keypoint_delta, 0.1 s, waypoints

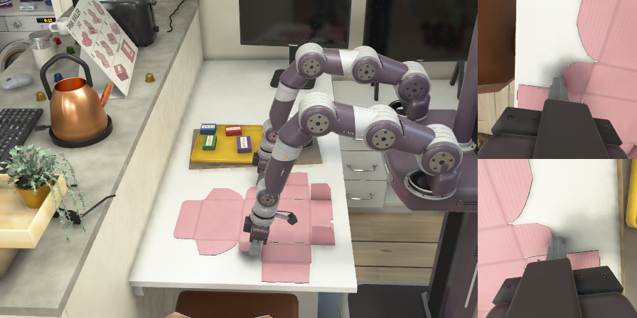R 17 1150 1550, -21 98 3, 8 -1 100, 0. L -14 1124 1180, -21 98 2, 9 0 100, 0. Base. Camera 1164, -3 56 83, 100 5 0

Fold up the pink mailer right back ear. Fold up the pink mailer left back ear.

R500504498503500499503500499 L499470529502500506502500498 B501501500
